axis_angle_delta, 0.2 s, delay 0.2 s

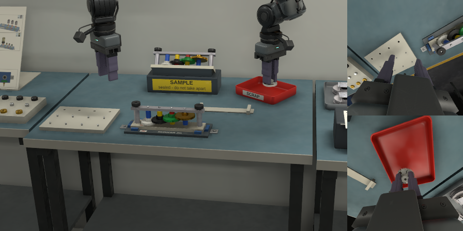R 512 -283 65, 0 0 -100, 78 -62 0, 17. L 284 176 146, 0 0 -100, -68 -74 0, 50. Base. Camera -1250 -390 693, 89 22 -39, 22 -98 -4

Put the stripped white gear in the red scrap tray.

right position: 0.2 0.1 -2.6; gripper: 0.0
left position: 0.0 0.0 0.0
base: 0.0 0.0 0.0
